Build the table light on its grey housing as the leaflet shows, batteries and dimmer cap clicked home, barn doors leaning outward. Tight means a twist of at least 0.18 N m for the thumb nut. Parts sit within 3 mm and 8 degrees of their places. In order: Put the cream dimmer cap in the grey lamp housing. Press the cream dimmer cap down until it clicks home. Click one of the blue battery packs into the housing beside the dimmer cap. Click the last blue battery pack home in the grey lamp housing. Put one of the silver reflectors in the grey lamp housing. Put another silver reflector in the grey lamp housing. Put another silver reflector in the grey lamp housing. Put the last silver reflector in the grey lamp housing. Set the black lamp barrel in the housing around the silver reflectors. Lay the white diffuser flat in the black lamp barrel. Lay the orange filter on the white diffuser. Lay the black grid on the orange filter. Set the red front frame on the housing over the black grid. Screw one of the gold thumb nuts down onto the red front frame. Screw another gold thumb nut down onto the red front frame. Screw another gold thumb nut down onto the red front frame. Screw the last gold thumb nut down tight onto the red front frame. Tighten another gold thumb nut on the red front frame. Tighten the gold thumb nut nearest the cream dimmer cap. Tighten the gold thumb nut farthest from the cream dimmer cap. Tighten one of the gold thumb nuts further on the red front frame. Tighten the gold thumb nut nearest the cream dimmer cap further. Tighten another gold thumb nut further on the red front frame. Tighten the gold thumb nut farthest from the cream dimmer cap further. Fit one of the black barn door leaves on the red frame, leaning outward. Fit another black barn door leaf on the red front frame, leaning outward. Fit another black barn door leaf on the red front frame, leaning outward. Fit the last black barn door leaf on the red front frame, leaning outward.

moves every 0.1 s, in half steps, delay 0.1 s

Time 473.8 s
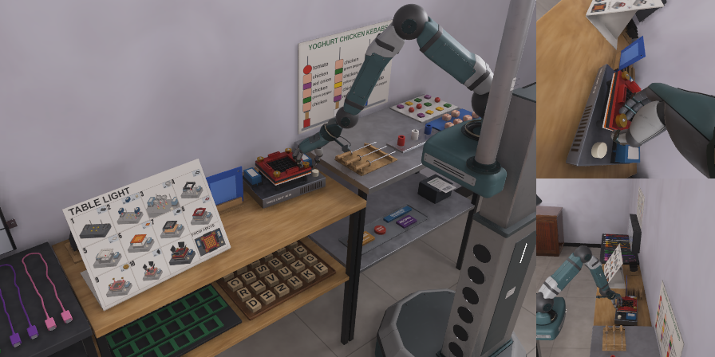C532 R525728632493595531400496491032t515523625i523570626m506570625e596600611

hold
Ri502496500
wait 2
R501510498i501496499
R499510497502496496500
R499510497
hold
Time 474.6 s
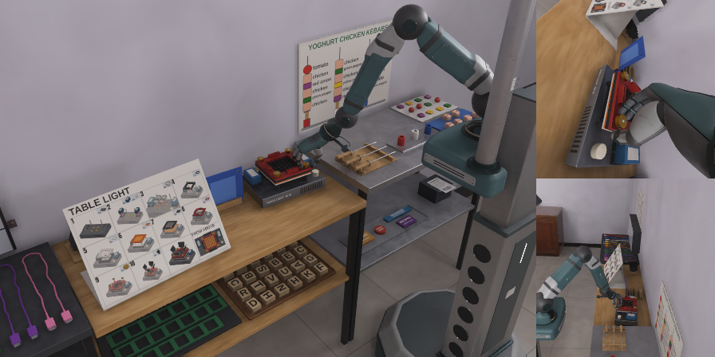C532 R525728632493595531401496490030t515523625i524568625m506569625e595600611

Ri501500501m500501501
hold
Ri500502501m500501500
hold
R502510501i501503501
Ri501504501
hold
R501506503i501505501
R501504503i501506501
Ri501507501
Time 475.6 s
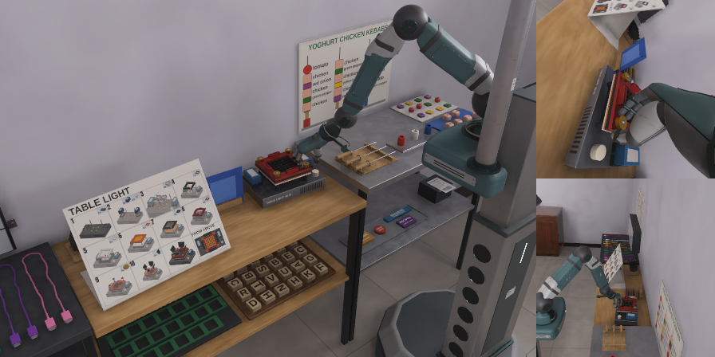C532 R524728631494595531401497489030t515523625i524567625m506570625e595600610

hold
Ri501506501
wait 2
R498504504500500500500t500506500i500497500m500495500
R498502505500502500500i500496500
Rt500506500i500495500m500495500
R500502504498502499500t500505500i500495500m500495500
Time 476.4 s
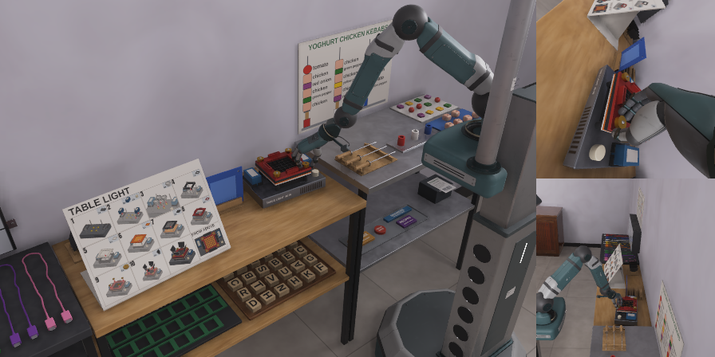C532 R524728632494595531401497489024t515527625i524568625m506567625e595600611

R501502503489512500500t499500500i500495500m500495500
R500502504478524499500t500502499i500499500m500499500
R500502504474530500500t501513496i499495498m500496498
R500500504475532502500t503525491i498490496m499491495
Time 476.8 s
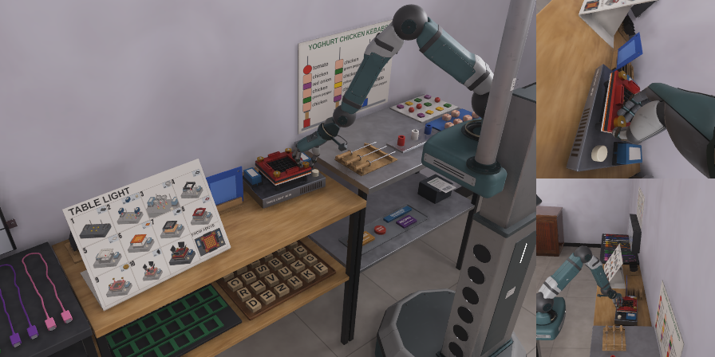C532 R524728632497597522400497502019t515529624i524564626m506564626e596600611

R501500503475532502500t505531487i498486495m499486493
R501500503476532505500
R500498504478532506500t508529488
R500498504477532507500t510529488
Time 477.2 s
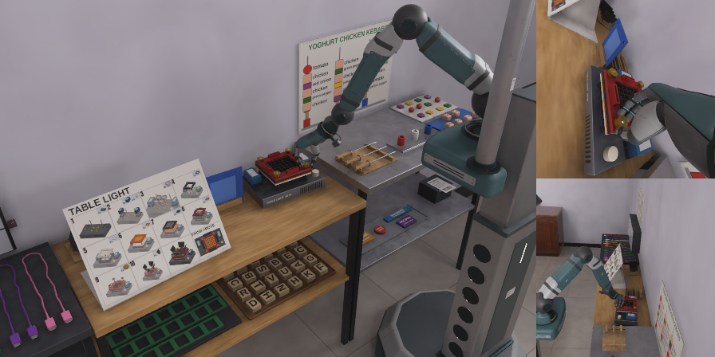C532 R524729632498600507403497522015t511532623i524562625m506563625e596600612

R501500503477532507500m499485494
R501500503478532510500
R501500503477532512500t514529488
R501500503478532515500
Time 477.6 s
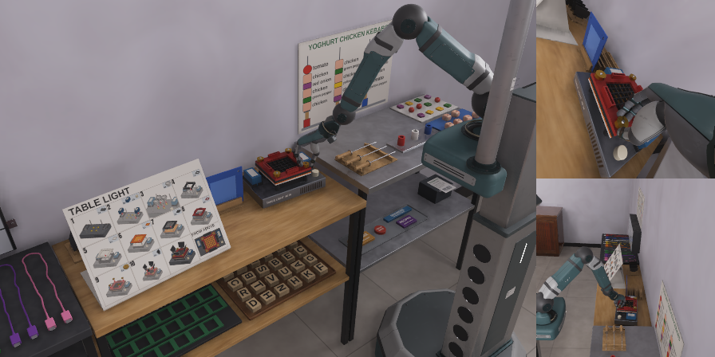C532 R524729632492599492410497544014t507533623i525561624m505564625e596600613

R499500502478530515500t516528488i497488495
R499502502481528514500
R499502502487518510500
R497502501493510506500
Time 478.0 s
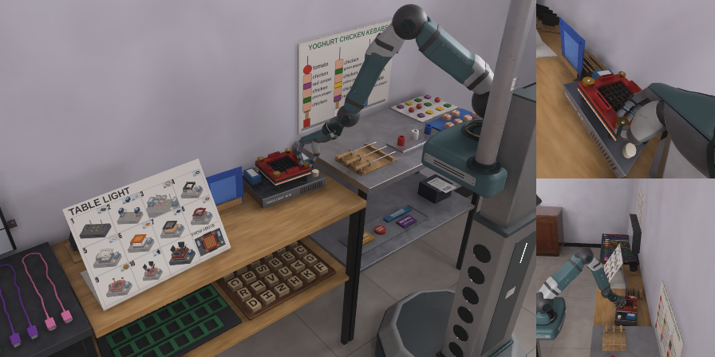C532 R524728632480596480422496562014t513533624i525561624m505564625e596601614

hold
hold
hold
hold
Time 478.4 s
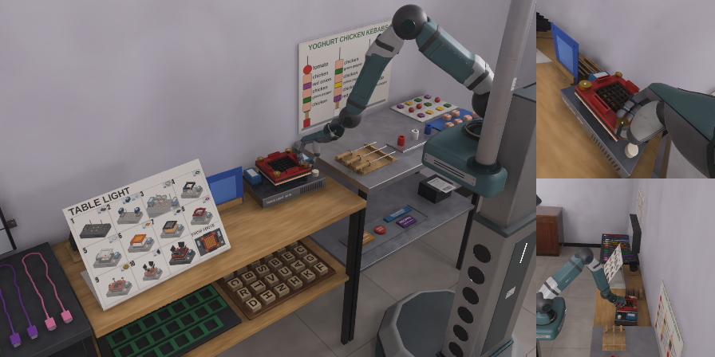C532 R524728632476595479424496565014t514532624i525560624m505564625e596601614

hold
hold
hold
Rt511529487i497489496m500485493
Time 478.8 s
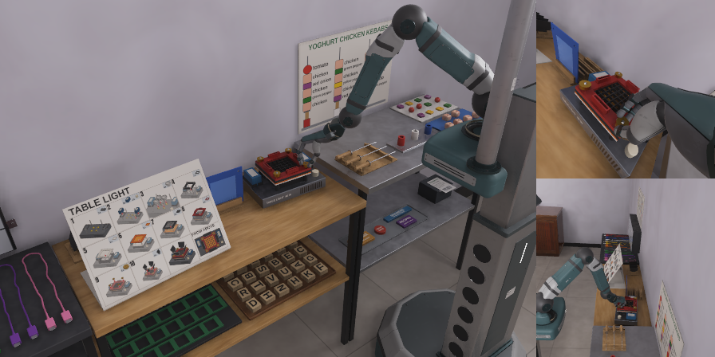C532 R524728632476595479424496565014t514532624i525560624m505564625e596601614

hold
hold
hold
hold
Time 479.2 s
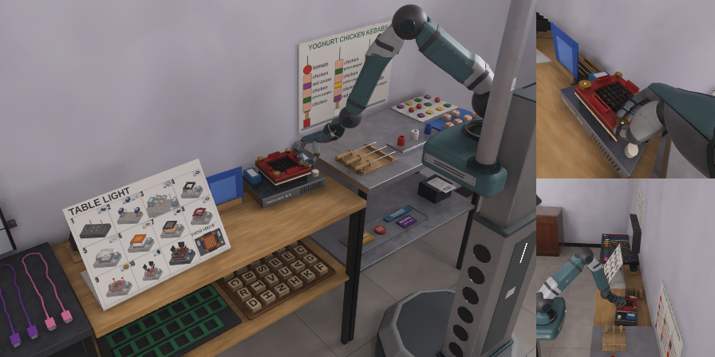C532 R524728632476595479424496565015t516532624i524561624m505564625e596601614

hold
hold
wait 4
R498500499500500500500t507529488
hold
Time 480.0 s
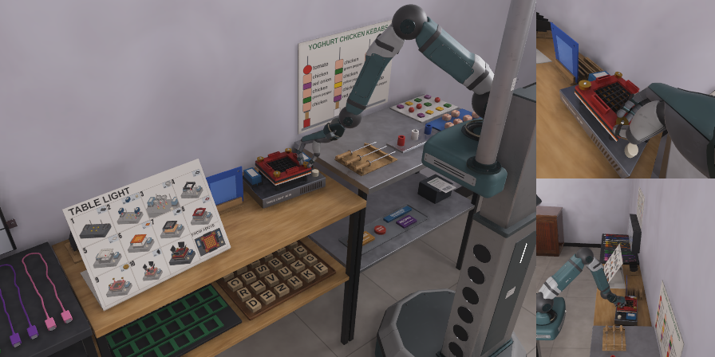C532 R524728632476595479424496565015t516532624i524561624m505563625e596601614

hold
hold
R500500500500500500500
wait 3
Rt506524491i497490497m500486494
Rt502510497i499496499m500494498
Rt500499500i500501500m500501500
Rt500497500i500502500m500503500
Rt501496500i500504500m500505500
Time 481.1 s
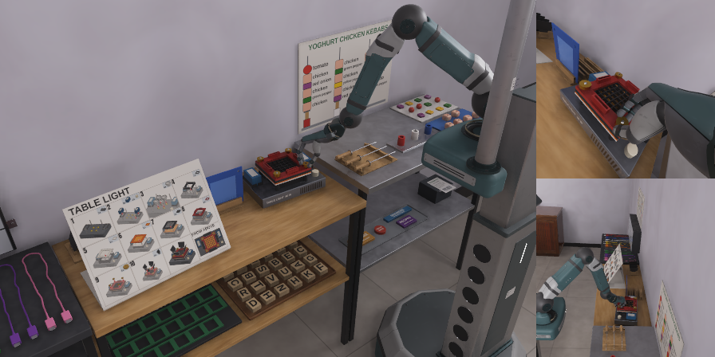C532 R524728632476595480424495565017t516531624i525562625m505564625e596601614

Rt500493500i500507500m501507500
Ri499508500m501509500
Ri499504500m502509500
Rt499499500i499500500m501508501
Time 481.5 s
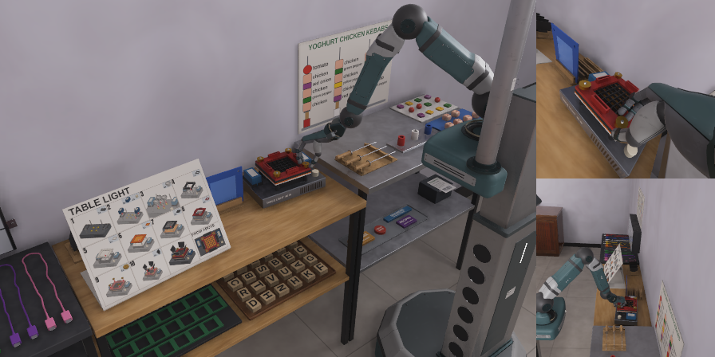C532 R524728632476595479424495565031t516524624i524571625m506570624e596601614

hold
Rm501506502
hold
Rm500505502
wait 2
R496504498502496496500m499503501
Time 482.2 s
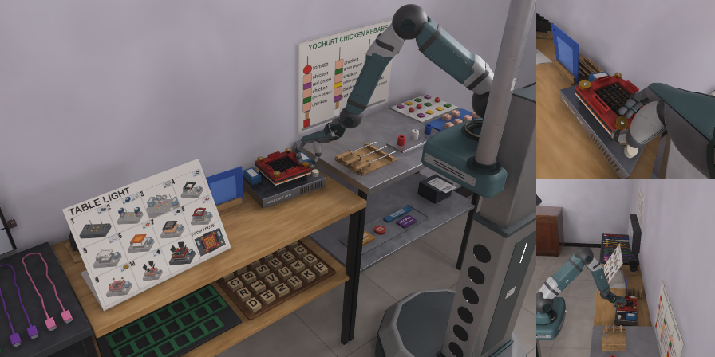C532 R524728632476595479424495565032t515524624i523570625m507573625e596601614

R494506499508488492500
R495506498517476490500m499502501
R498502495526466490500
R497500492532458488500m499501501
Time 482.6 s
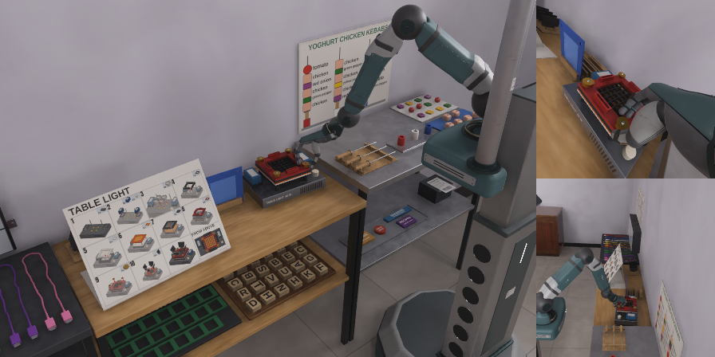C532 R524729632481597484419494558033t515524624i523570625m507574626e596601614

R496500494534456487500m500499500
R496500494534454487500m500497499
R499500493534454487500m500495499
R499500493533456488500m500496499
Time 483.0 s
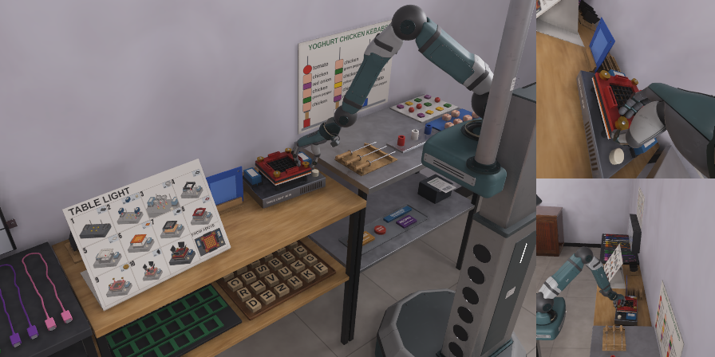C532 R523729632494600507403492524032t515524624i523570625m506573626e595601612

R499500493531460489500
R500500496523470493500
R500502496513482495500
R500502496506490496500i501501501
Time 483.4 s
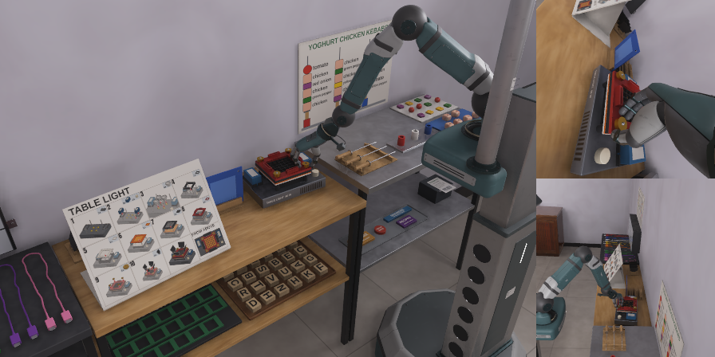C532 R523728632496597525400496497030t515524624i523569625m506570625e595601611

hold
Ri502503501
R500502500500500500500i502504501
hold
Ri502505501
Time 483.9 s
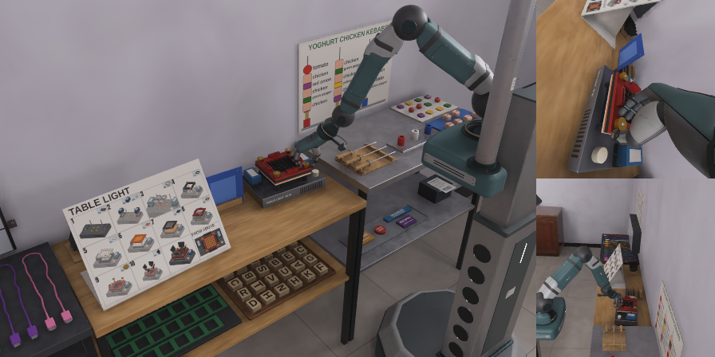C532 R523728631496596527400497494030t515524624i524567625m506570625e595600611

Ri502505501
Ri502506501
R499504497t500504500i501497500m500495500
R502504496i500496500
R503504497t500504500i500495500m500495500
Rt500499500i500495500m500495500
R504502502498502499500i500495500m500495500
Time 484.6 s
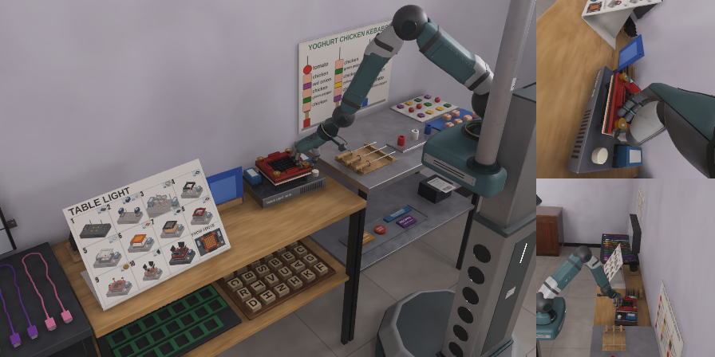C532 R523728631496596527400497494023t515526624i524564625m506565625e595600610

R504502502489512500500i500494500m501500500
R503502503480524500500i500494500m500501499
R500502504476530500500i500494500
R500502504476532500500t501505499i499497499m500496499
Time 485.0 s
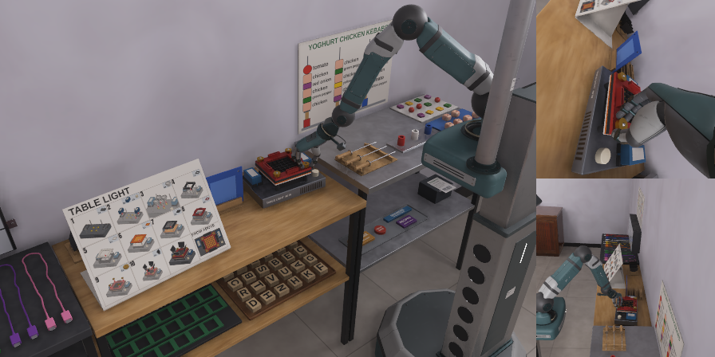C532 R524728631498598521400497502021t515525624i524558626m507566626e596600611

R500502504475532502500t502517496i498493497m500490497
R503502503477532503500t503527491i497488494m499485494
R503502503478530506500t502526490i497487494m499484493
R502500505479530508500t502525490i497487494m499482493
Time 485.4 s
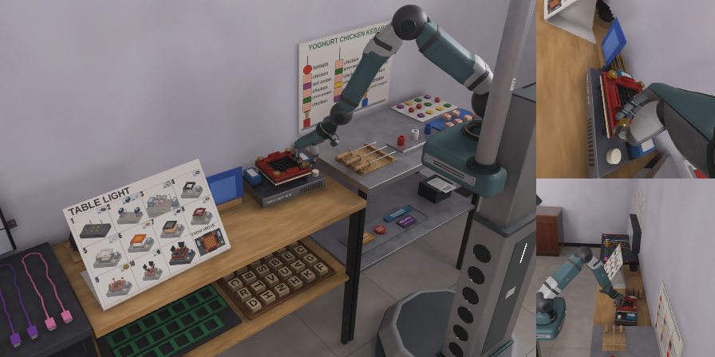C532 R523729631499600504403498525012t516532623i524555625m506564625e596600612

R504500506479532508500i497489495
R504502506479532508500t503525490i498490496m499481492
R504502506478532510500
R504502506479532513500
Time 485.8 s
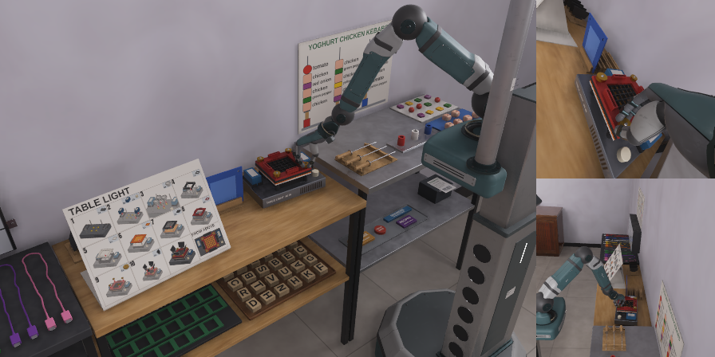C532 R523729630492599490411498546010t514533623i523551624m507565625e596601613

R504504506481530513500i498493497
R504504506482526512500
R505504504488518508500
R505506504492510503500t506528489i498495498m498478491
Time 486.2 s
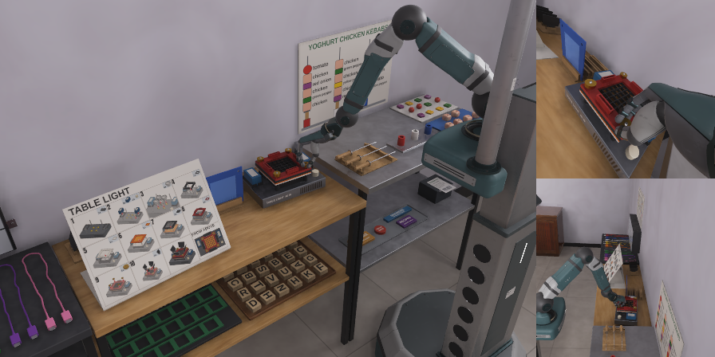C532 R523728630480596479422497563009t513533623i523548623m507565625e596601614

Rt499522491i499496499m498478491
R507504503498502499500
R507506503t496519492i498491496
Rt498521491m500480492
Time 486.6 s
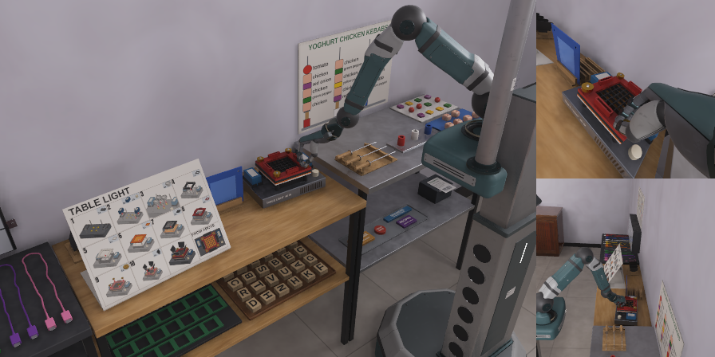C532 R522728631477595477425497566000t521542621i523549624m505562626e596601614

Ri496488495
Rt498520491
R502500501500500500500i496485494m500480491
Ri498484493
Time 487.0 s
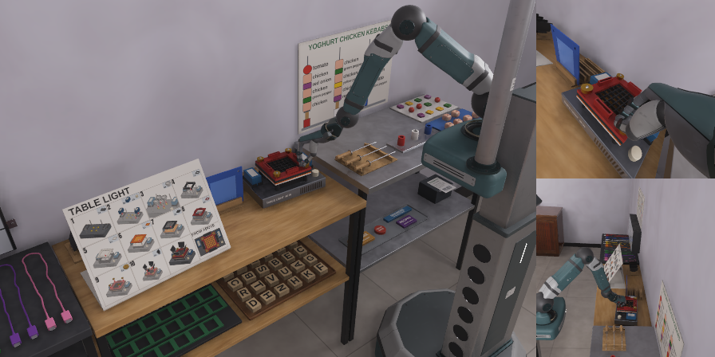C532 R522728631476595477425497566000t521543621i521552625m506561626e596601614

Rt498520490i498483492
R507502499i499482492
Rm496482491
R502498501500500500500i495484493
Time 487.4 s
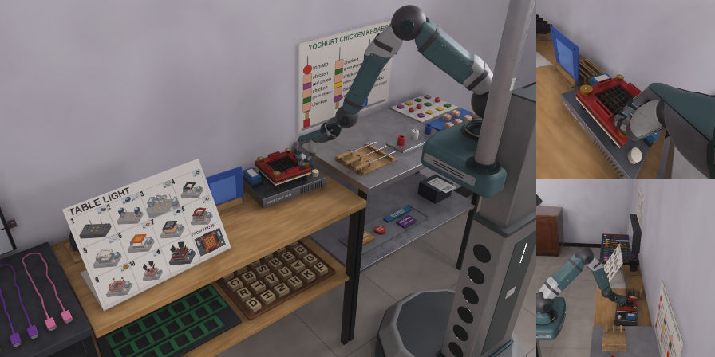C532 R521727631476594477425497566000t520543621i525551625m509558626e596601614

Rt499521490i496483492m495483492
Rt500520490
Ri497483493m497485492
R511502500t502515491i494487494
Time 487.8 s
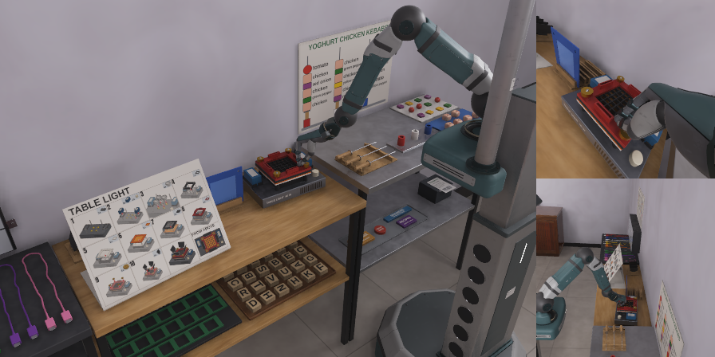C532 R520727631476594477425496566000t516548620i525548625m504555625e595601613

R511502500t503509495i496493496m503484492
Rt504508495
Rt503508496i497494495m502485492
R505500498t501500499i501501499m497489493
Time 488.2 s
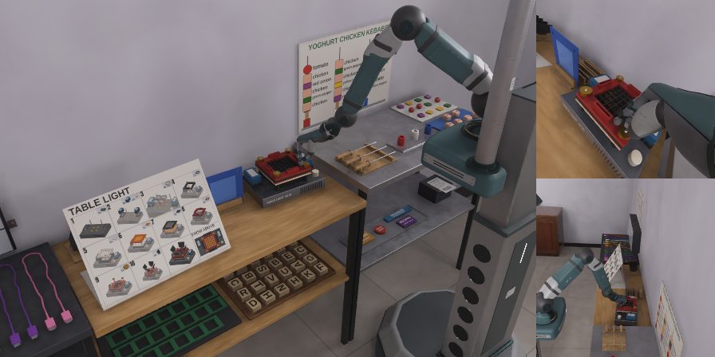C532 R521727631476594478425497566000t514552617i523544623m509557627e595601614

Rt499483505i504516504m496502497
Rt498470506i504526505m498511498
Rt498469507i504522504m500512499
Rt498470507i501516501m499510501
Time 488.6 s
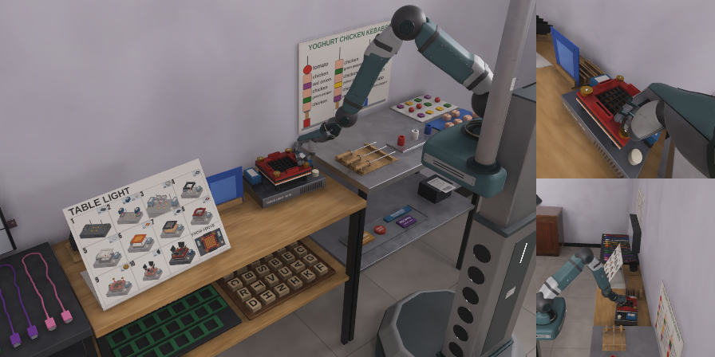C532 R521727631476594478425496566004t516543619i527561626m507563625e596601614

Rt498475505i499507500m499504500
Rt498475504i498504499
Rt499474504i498501499
Rt499473504i498500500
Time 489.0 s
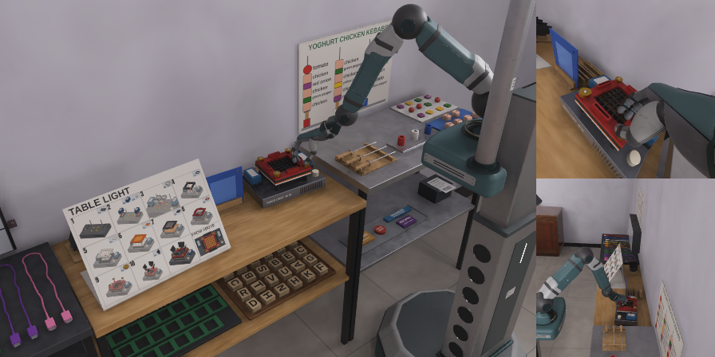C532 R520726632475594478425496566021t516534621i526571626m506570625e596601614

R507512494502498496500t499472504
R514514493507488488500t500472504i499499500
R518518493514478482500
R514514493521472483500t499481502
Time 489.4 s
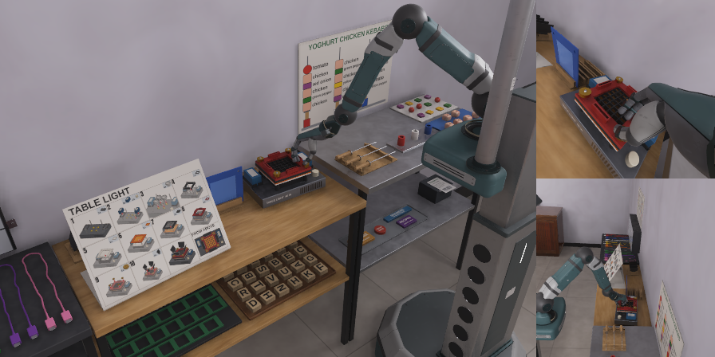C532 R521726632479595479423497563027t517528623i524571626m506570625e596600614

R501494498521470487500t500508500
R499490502512482492500t500515499
R501496503503496499500t499513499
R501500503493512506500
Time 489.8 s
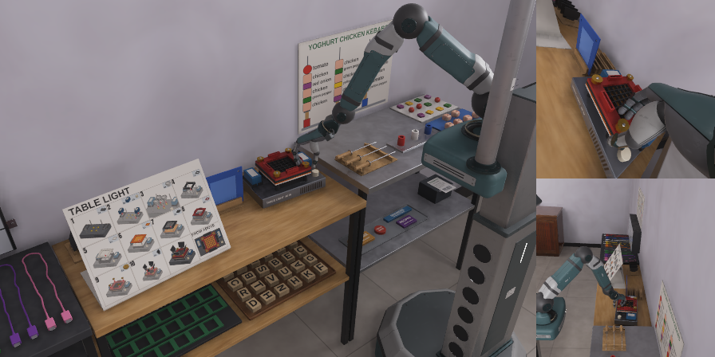C532 R523727631492599488412498548038t516517626i524570626m506570625e596600613

R502502501484524511500
R502500501479528513500
R502502501481526513500t500501500
R502502501487518510500
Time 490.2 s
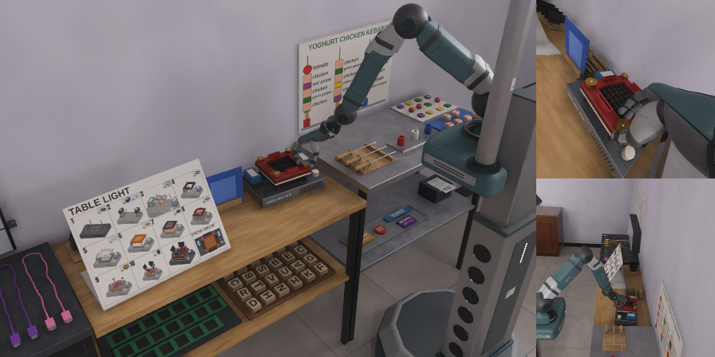C532 R523727631482596480421498562032t515523625i524570626m506570625e596600614

hold
R499498502499502502500
R500498500
R500500500
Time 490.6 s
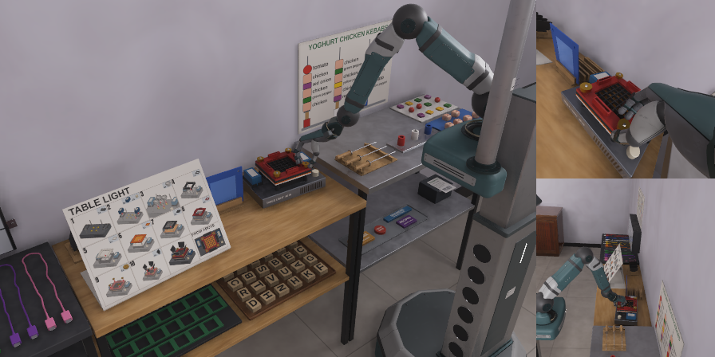C532 R523727631477595477425498566031t515524625i524570626m506570625e596600614

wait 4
R497494501
R493486501503496499500
R478480506511488496500
R458480510517476492500
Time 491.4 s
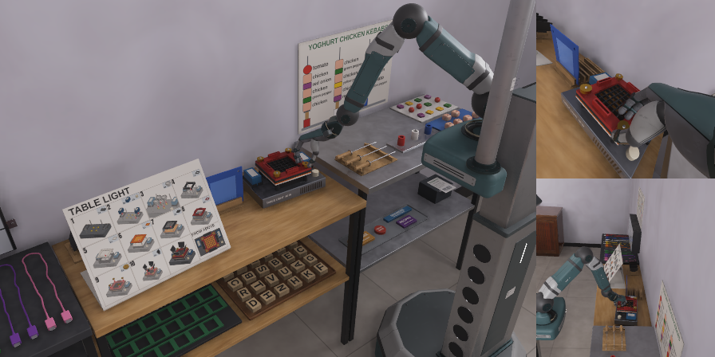C532 R522726631478595478424498565031t515524625i524570626m506570625e597600614

R436484516527466488500
R421488520532456486500
R414490521537452486500
R414492521537452486500
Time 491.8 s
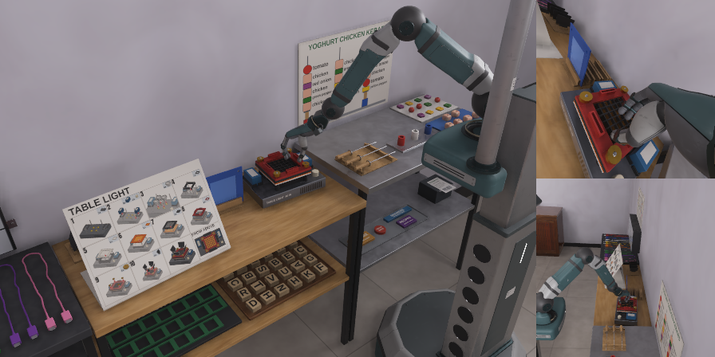C532 R510723635489599491411494545031t515524625i524570626m506570625e594603613

R414492521536452487500
R417494520536452487500
R425500517533456488500
R437508514528462491500
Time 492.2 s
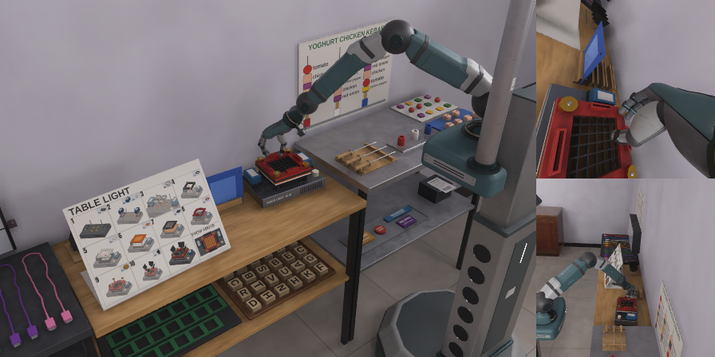C532 R491721641499598518400498506031t515524625i524570626m506570625e586616614

R458512510518476495500
R480514506509488500500
R493510501504496502500
R498504499502498501500
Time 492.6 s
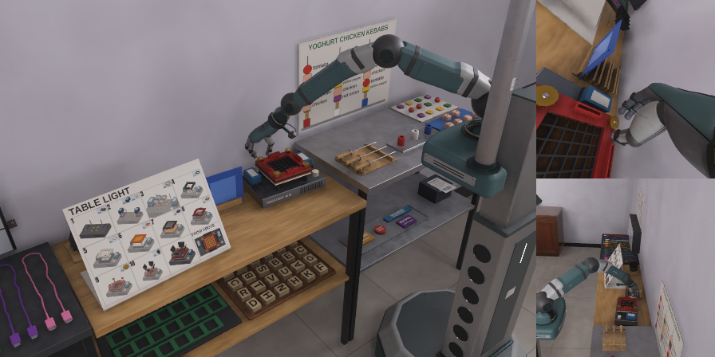C532 R483724643499596529401502490031t515524625i524570626m506570625e582623614

hold
hold
hold
hold
R499508502
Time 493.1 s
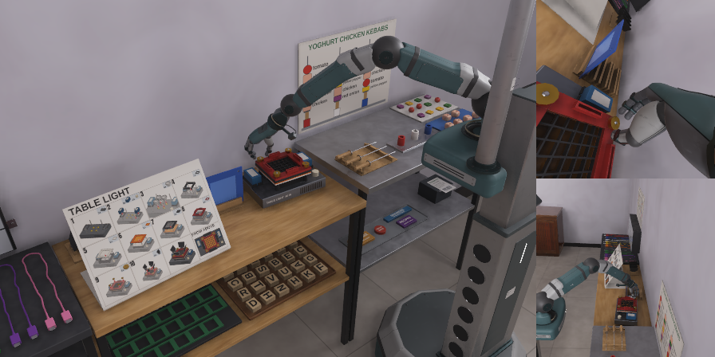C532 R483724643499596530401502489031t515524625i524570626m506570625e582623614

R499518502
R499522502
R500518500
R500512500
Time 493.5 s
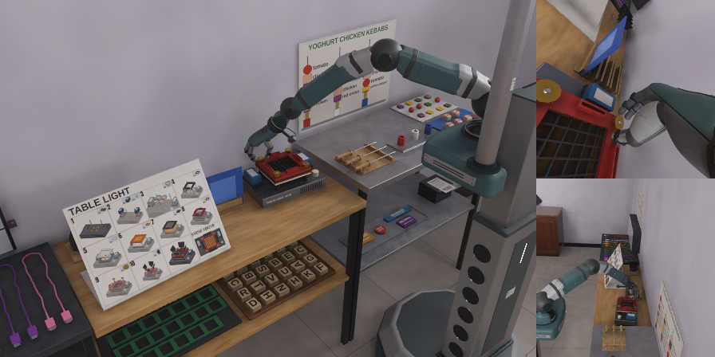C532 R483728643499596530401502490031t515524625i524570626m506570625e581626615

hold
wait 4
Rt500506500i500494500m500496501
R503500499
Rt500506500i500494500m500495500
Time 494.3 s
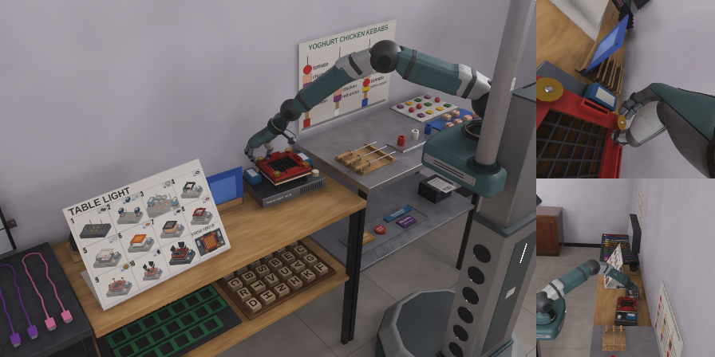C532 R483729643499596530401502490029t515525625i524569626m506569625e581626615

Rt500505500i499494500m500494500
Rt500500499i499499500m500494500
Rt501506499i499496499m500497499
Rt502518494i499490497m500493496
R501500503t503528490i498485495m499489494
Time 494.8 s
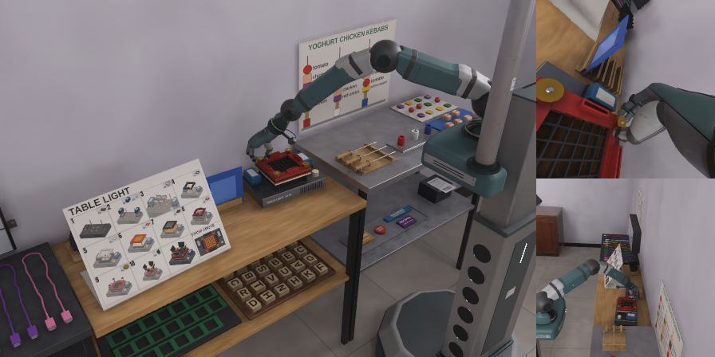C532 R483729643499596530401502490019t515530625i524564626m506563626e581626614

Rt502523492i498488496m499490495
hold
R501498503498502499500m500492496
R501498503489512500500
R498498504480524500500
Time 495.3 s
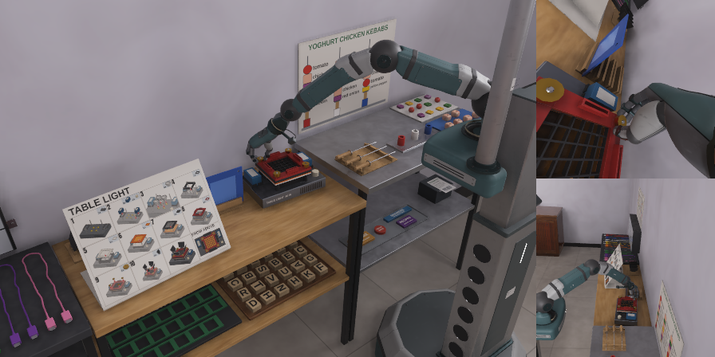C532 R483729643500596527400502493016t515531624i524563626m505563625e581626615

R498498504476530500500t502521493
R498498504478532501500
R500498504477532503500t505524491i497487495m500490496
R499498502479532504500t507527489i497486495m500489496
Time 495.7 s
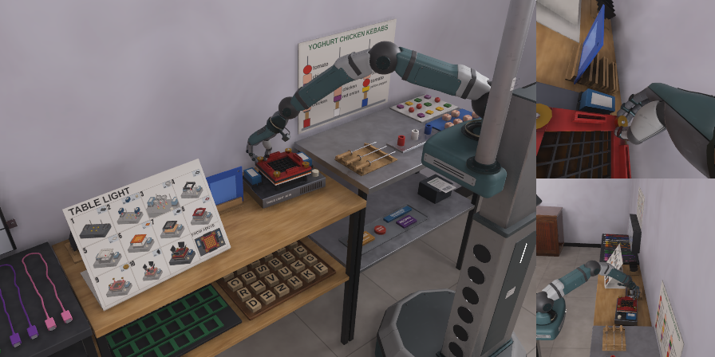C532 R483729643504599512401502512016t511532624i524562625m506563624e581627616

R499498502478532506500t508530488i497485495m500487495
R501498503478534506500t510530488
R501498503479534508500
R501498503478532510500t513530487i497486494
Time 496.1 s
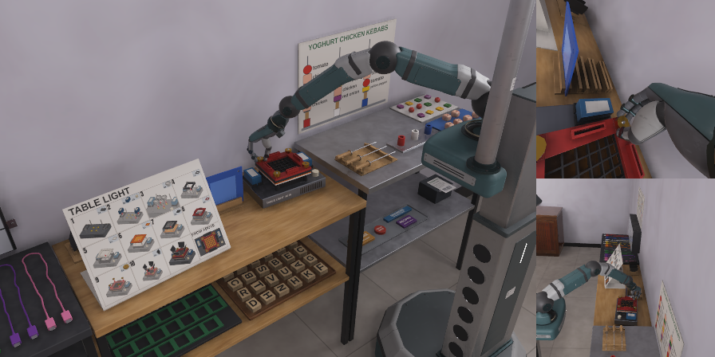C532 R483729643500600493408502538014t508532624i524561625m506563624e582627617

R501498503480532511500
R500500500480532511500
R500500500479532513500t516529487m499486494
R500500500481528514500
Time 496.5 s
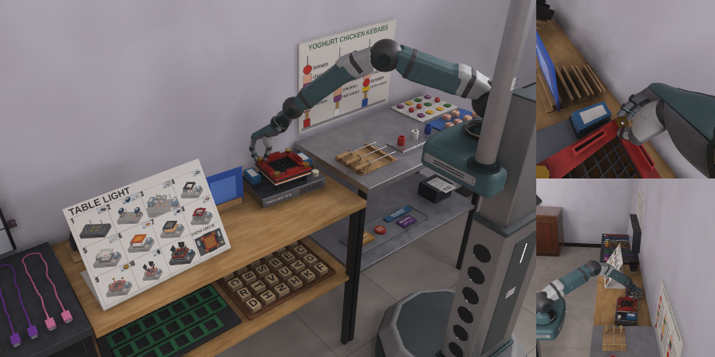C532 R483728643490598482417502556014t507533623i524561625m506563625e582626617

R499502497488518508500t518530487
R497500497494508504500
hold
hold
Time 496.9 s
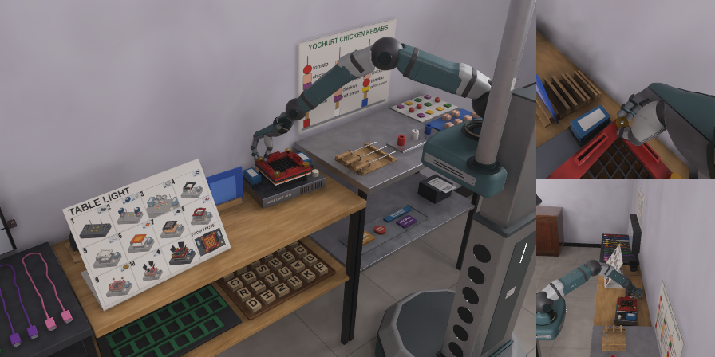C532 R483728643483596476424502564014t508532623i524561625m506563624e583625618

Rt519531487m499487495
hold
hold
R498500499500500500500
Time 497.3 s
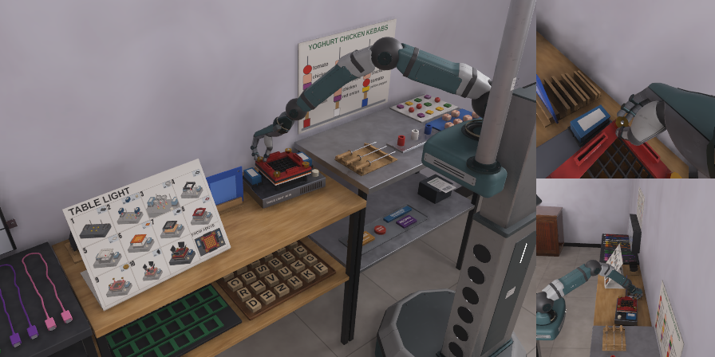C532 R483728644483596476424502565015t510532624i524561625m506562624e583625618

hold
Rt517531486i497484494m500488496
R497500497
Rt510520494i498490497m500493498
